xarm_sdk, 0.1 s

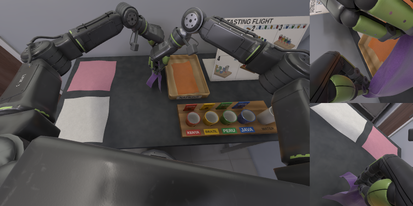R 476 60 149, 1 0 -100, -21 98 0, 0, tips 14 55 118, 21 58 126, 3 57 125, -13 53 122, -28 54 109. L 639 106 149, 44 10 -89, -22 98 0, 0, tips 14 -44 125, 24 -50 125, 4 -50 127, -13 -47 121, -28 -49 109. Base. Head 10 60. Camera 90 13 539, 49 9 -87, 17 -98 0
right.set_servo_cartesian([476.2, 60.2, 149.1, -179.9, 0.3, -167.6])
right.set_gripper_position(0)
right.move_thumb(13.6, 55.3, 118.3)
right.move_index(21.2, 58.4, 125.8)
right.move_middle(2.8, 57.4, 124.7)
right.move_ring(-12.7, 52.6, 122.1)
right.move_little(-27.8, 54.5, 109.2)
left.set_servo_cartesian([638.9, 106.2, 148.5, -180.0, 26.7, -167.5])
left.set_gripper_position(0)
left.move_thumb(13.8, -43.7, 125.2)
left.move_index(24.2, -49.6, 125.5)
left.move_middle(4.1, -50.3, 126.7)
left.move_ring(-12.7, -47.0, 121.4)
left.move_little(-28.1, -49.1, 108.7)
base.move(0.0, 0.0, 0.0)
head.move(10.0, 60.0)

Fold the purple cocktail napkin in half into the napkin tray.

right.set_servo_cartesian([476.2, 60.2, 149.1, -179.9, 0.3, -167.5])
right.move_thumb(20.1, 75.2, 105.4)
right.move_index(19.8, 35.8, 115.6)
right.move_middle(4.5, 48.2, 120.3)
right.move_ring(-12.7, 52.3, 122.0)
right.move_little(-27.7, 54.9, 109.2)
left.set_servo_cartesian([638.9, 106.2, 148.6, -180.0, 26.8, -167.6])
left.set_gripper_position(5)
left.move_thumb(16.8, -66.8, 116.2)
left.move_index(20.0, -37.1, 120.4)
left.move_middle(4.5, -43.1, 123.2)
left.move_little(-27.9, -49.8, 108.7)
base.move(0.0, -0.1, 0.0)
head.move(9.9, 60.0)
